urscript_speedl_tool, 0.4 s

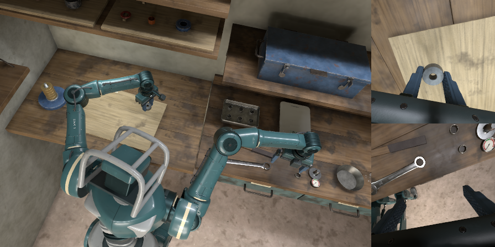R 510 1023 428, 0 100 0, 94 0 -34, 110. L -102 1137 773, -1 100 0, -65 0 -76, 37. Base. Camera 2096, 7 86 51, 100 -8 0

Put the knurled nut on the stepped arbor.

speedl(in_tool([0.000, 0.000, 0.000, 0.00, 0.00, 0.00]), a=5) # right
rq_move(0) # right
speedl(in_tool([-0.157, 0.095, -0.035, 0.00, -0.01, -0.72]), a=5) # left
rq_move(192) # left
set_base([0.000, 0.000, 0.000])
